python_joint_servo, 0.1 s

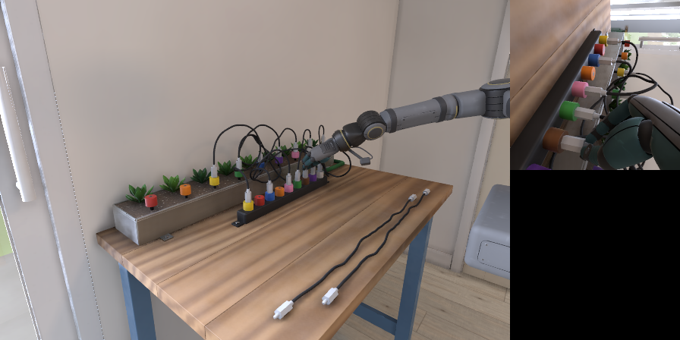R joints 63 83 78 105 -115 21 -23, 613 17 84, 68 -20 -71, 34 94 6, 0, tips 11 34 104, 13 49 106, 5 38 54. Torso joints 545. Base. Camera 128 773 354, 65 -70 -30, -73 -68 -1
arm.servo_j([1.108, 1.452, 1.355, 1.831, -2.009, 0.372, -0.403])
arm.gripper.move(0.000)
arm.move_thumb(0.011, 0.034, 0.104)
arm.move_index(0.013, 0.049, 0.106)
arm.move_middle(0.005, 0.038, 0.054)
torso.move(0.545)
base.move(0.000, 0.000, 0.000)

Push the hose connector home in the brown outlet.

arm.servo_j([1.111, 1.455, 1.359, 1.834, -1.997, 0.386, -0.416])
arm.gripper.move(0.010)
arm.move_thumb(0.013, 0.022, 0.104)
arm.move_index(0.013, 0.057, 0.105)
arm.move_middle(0.005, 0.037, 0.060)
